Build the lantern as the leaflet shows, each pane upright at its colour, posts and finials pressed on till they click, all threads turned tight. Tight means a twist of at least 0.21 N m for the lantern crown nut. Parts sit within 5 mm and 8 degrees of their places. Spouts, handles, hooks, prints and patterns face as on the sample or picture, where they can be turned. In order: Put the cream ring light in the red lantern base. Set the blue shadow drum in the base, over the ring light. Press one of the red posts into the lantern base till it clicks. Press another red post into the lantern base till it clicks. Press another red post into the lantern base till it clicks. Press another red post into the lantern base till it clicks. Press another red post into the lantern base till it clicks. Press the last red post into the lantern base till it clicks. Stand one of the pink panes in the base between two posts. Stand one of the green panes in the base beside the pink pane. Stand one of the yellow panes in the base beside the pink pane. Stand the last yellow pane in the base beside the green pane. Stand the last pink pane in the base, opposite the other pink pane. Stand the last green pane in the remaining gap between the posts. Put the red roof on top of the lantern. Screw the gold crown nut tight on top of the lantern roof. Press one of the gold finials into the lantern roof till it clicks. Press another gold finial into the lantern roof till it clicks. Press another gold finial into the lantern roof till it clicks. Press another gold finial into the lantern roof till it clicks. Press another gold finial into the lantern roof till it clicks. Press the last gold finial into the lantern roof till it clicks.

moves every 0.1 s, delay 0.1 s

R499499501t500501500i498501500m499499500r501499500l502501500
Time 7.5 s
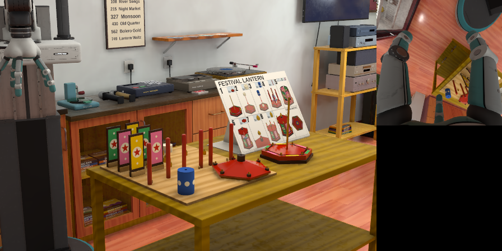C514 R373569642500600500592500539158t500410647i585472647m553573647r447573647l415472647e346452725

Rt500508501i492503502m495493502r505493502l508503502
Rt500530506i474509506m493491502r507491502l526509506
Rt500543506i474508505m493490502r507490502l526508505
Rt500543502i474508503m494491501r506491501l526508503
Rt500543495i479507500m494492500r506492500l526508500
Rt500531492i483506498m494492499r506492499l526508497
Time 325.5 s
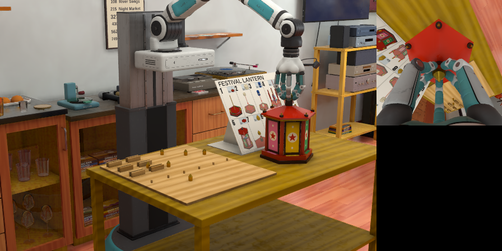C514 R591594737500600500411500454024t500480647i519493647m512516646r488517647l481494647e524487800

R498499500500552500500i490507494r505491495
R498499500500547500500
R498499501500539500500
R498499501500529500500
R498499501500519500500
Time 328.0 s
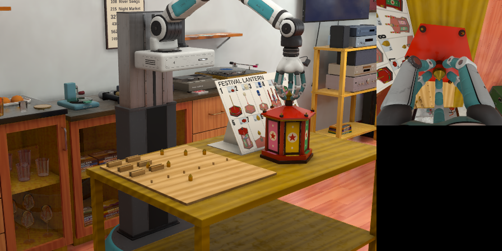C514 R591594737500600500494500400035t500474647i524492647m515521647r485520647l476492647e524487800

R499499501500448500500
R498498501500448500500
R498498500500448500500
R498499500500448500500
R498499500500448500500
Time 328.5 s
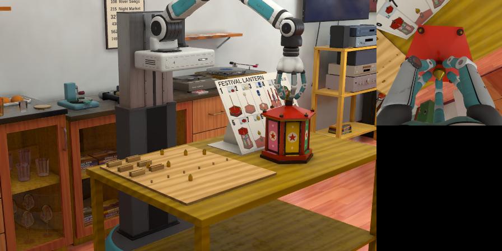C514 R591593737500600500580500440035t500474647i524492647m515521647r485520647l476492647e524487800

R499499500500448500500
R499499500500448500500
R498499500500448500500
R498499500500448500500
R498499500500448500500
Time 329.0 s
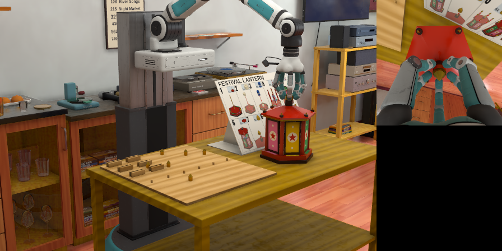C514 R591593737500600500594500535035t500474647i524492647m515521647r485520647l476492647e524487800

R499499501500448500500
R499499501500448500500
R498499500500448500500
R498499500500448500500
R498499500500449500500
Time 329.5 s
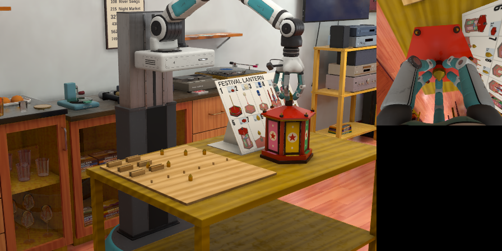C514 R591594737500600500522500598035t500474647i524492647m515521647r485520647l476492647e524487800

R499499500500454500500
R499498500500461499500
R498498500500471499500
R498499500500481500500
R498499500500490500500
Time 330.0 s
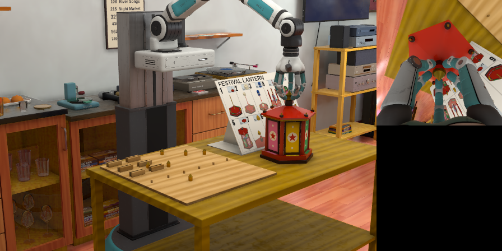C514 R591593737500600500458500591035t500474647i524492647m515521647r485520647l476492647e524487800

hold
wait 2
R499500500t500504500i497501500m498497500r502498500l504501500
R499501501t500506500i495502500m497496500r504496500l506502500
Rt500506500m497496500
R498500500500501500500t500506500i495502500m497495500r504496500l506502500
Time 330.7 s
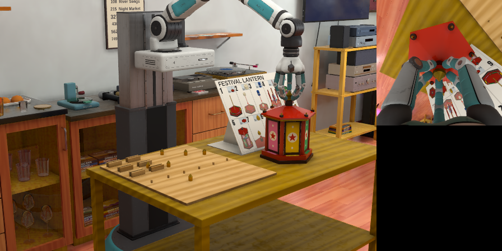C514 R591594737500600500455500589029t500478647i521493647m513519647r487518647l480493647e524487800

R498499500500510500500t500501499i499500499m497495499r501499499l502501499
R498499500500522500500t500503498i497501498m498497498r503496498l504502498
R498500500500536500500t500507496i492503496m495494496r505492495l509502495
R498500500500547500500t500510496i489505495m493493495r507489494l513503494
R498499500500551500500t500509496r506489494
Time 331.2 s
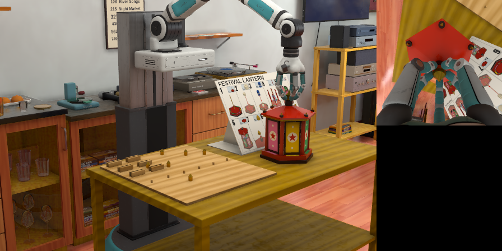C514 R591594737500600500496500600025t500480647i519493646m512516647r488517647l481495647e524488800

R498499500500552500500m493493495l512502494
R498499501500552500500m493492495
R498499501500552500500i491504495l512501494
R499499500500552500500
R499499500500552500500
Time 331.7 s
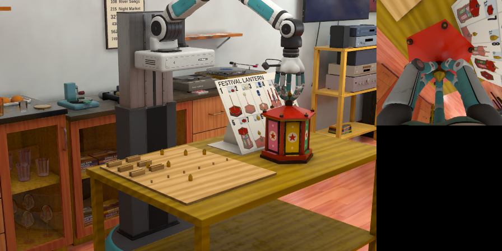C514 R591594737500600500581500558024t500481647i519494646m512516647r488517647l481495647e524488800

R498499500500552499500
R498499500500552499500
R499499500500553500500
R499499500500553500500
R499499500500552500500
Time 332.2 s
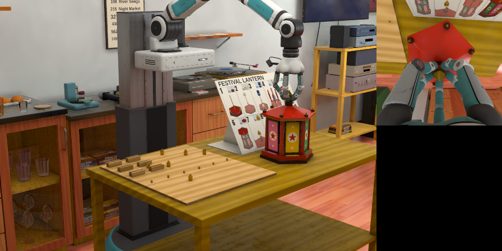C514 R591594737500600500593500463024t500480647i519494646m512516647r488517647l482494647e524487800

R498499500500552499500
R498499500500552499500i491505495m493493495l512501494
R498499500500552500500
R499499500500552500500
R498499500500552499500
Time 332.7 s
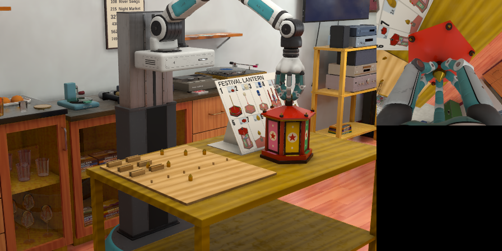C514 R591594737499600500520500402024t500481647i519494646m512516646r488517647l482494647e524488800

R498499500500552499500
R498499500500552500500
R498499500500552500500
R498499500500552499500
R498499500500553499500
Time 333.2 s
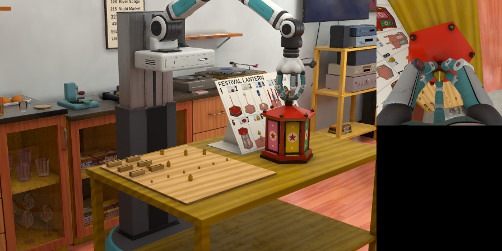C514 R591594737500600500429500430024t500481647i519494646m511516646r488517647l482494647e524487800

R498499500500553500500
R498499500500552500500
R498499500500546500500
R498499500500539500500
R498499500500529500500t500508496i492506495m493493495r506489494
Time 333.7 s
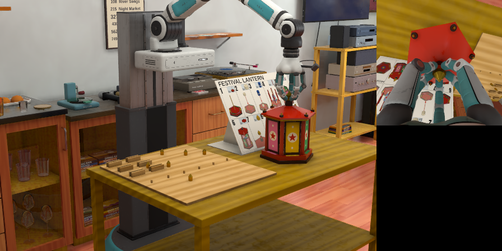C514 R591594737500600500401500516024t500480647i519494646m511516646r488517647l481494647e524488800

R498499500500519500500
R498499500500510500500
hold
hold
R498498500t500506497i493504497m495494496r505491495l511501495
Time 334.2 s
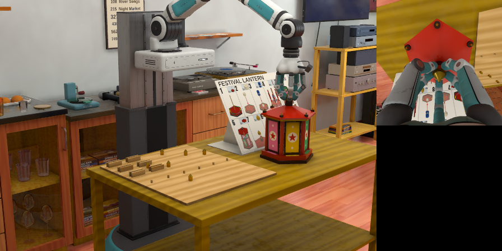C514 R591594737500600500408500540025t500480647i519494646m511517646r487517647l481494647e524488800

Rt500503499i497502499m498497499r502496498l505500498
R498497500t500500499i501500500m500501500r500501500l499500500
R498497500500498500500t500499500
R498498501500490500500m500501500r500501500
R499498501500479499500t500499500i501500500m501501500r500501500l500500499
R499498501500464500500t500498500i502499500m502502500r499502500l498500500
R498499500500453500500t500496499i504498499m503503499r498503499l496499499
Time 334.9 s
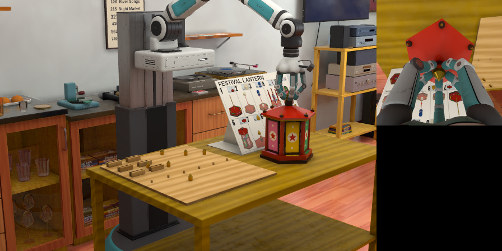C514 R591594737500600500401500517029t500478647i521494647m512519647r486518647l479493647e524487800

R498499500500449500500r498502500l496499500
R498499500500448500500t500498500i502499500m501501500
R499499500500448500500m501500501
R499499500500448499500
R499499500500448499500r501500499l500500499
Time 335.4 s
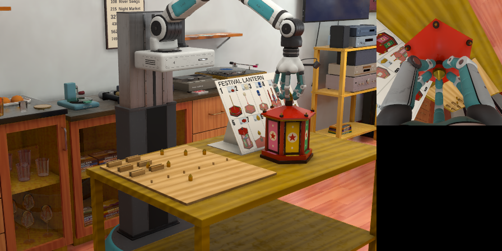C514 R591594737500600500431500428035t500474647i524492646m514521647r484521647l475492647e524487800

R498499500500448500500
R498499500500448500500
R498499500500448500500
R498499500500448500500
R499499500500448500500
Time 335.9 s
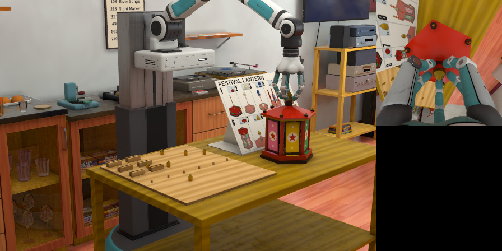C514 R591594737500600500523500403035t500474647i524492646m515521647r485520646l476492646e524487800

R499499500500448500500
R498499501500448500500
R498499501500448500500
R499498500500448500500
R499498500500448500500
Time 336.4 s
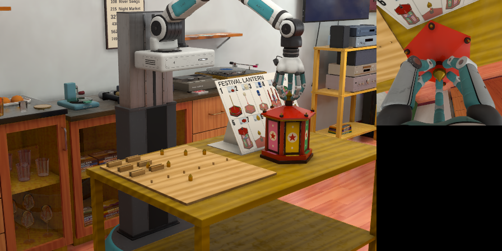C514 R591594737500600500594500466035t500474647i524492646m515520647r485520646l476492646e524488800

R498499500500448500500
R498499500499448500500
R498499500500448499500
R499499501500448500500
R498499500500448500500
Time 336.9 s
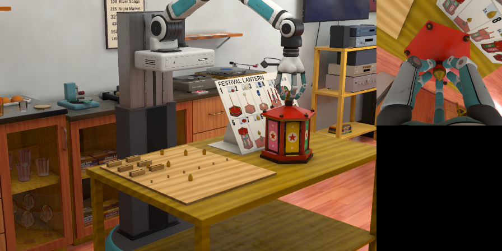C514 R591594737500600500579500561035t500474647i524492646m515520647r485520646l476492646e524487800

R499499500500448500500
R498499500500448500500
R498499500500448500500
R498499500500453500500
R499499500500461499500
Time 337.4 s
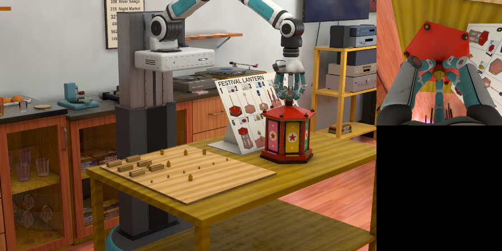C514 R591594737500600500493500600035t500474647i524492646m515520647r485520646l476492646e524488800

R499499500500472499500
R498498500500481500500
R498499501500490500500
hold
hold
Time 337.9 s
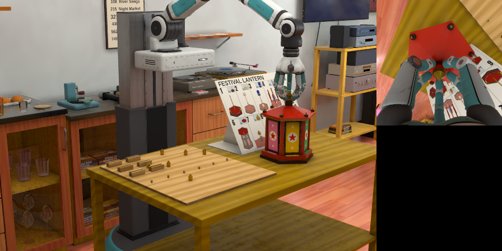C514 R591594737500600500455500589035t500474647i524492646m515520647r485520646l476492646e524487800

Rt500502500m499499500
R498500500t500506500i496501501m497496500r502497501l503501501
Rm497495500l504501501
R498500500500502500500t500506500i495501500m497495500r503496500l504501500
R499499500500511500500t500501499i494502499m497495499r503495499l506502499
R499499500500522500500i494502499m500499499r501499499l506502499
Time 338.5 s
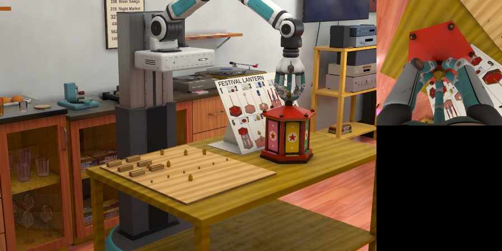C514 R591594737500600500458500591027t500479648i520493647m512517647r487518647l479493647e524488800

R499499500500536500500t500502499i499501500m498498499r501498500l501500500
R499499500500547500500t500507498i495502497m495495497r503494497l505501497
R498500500500551500500t500510496i490504494m492490494r506490494l509502494
R498500500500552500500i489505494m492490494r506489494l510503495
R499499500500553500500l510502495
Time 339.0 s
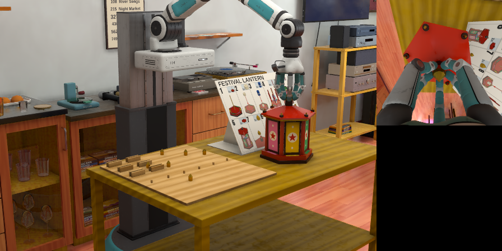C514 R591594737500600500535500594024t500480647i518493647m512516647r488518647l481494646e524488800

R499499500500553500500
R499499500500552500500
R499499500500552499500
R499499500500552499500
R498499500500552500500
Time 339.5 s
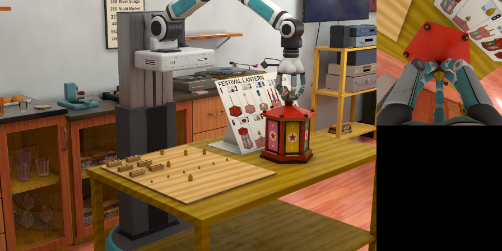C514 R591594737500600500598500521024t500480647i518493647m512516647r488518647l481494646e524488800

R498499500500552500500
R498499500500553500500
R498499500500553500500
R498499500500552500500
R498499500500552500500i491506495
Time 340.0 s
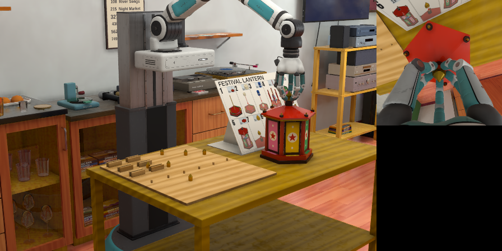C514 R591594737500600500570500429024t500480647i518493647m512516647r488518647l481494646e524488800

R498499500500552500500
R498499500500552499500
R498499500500553499500
R498499500500553500500
R498499500500552500500
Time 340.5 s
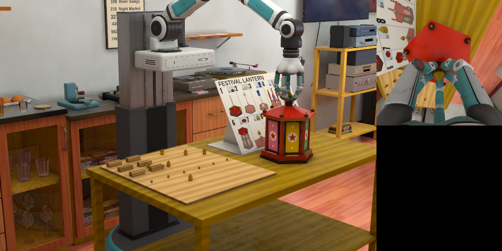C514 R592594737500600500478500402024t500480647i518494647m512516647r488517647l481494646e524488800

R498499500500552500500
R498499500500551500500
R498499500500546500500
R498499500500539500500
R498499500500528500500
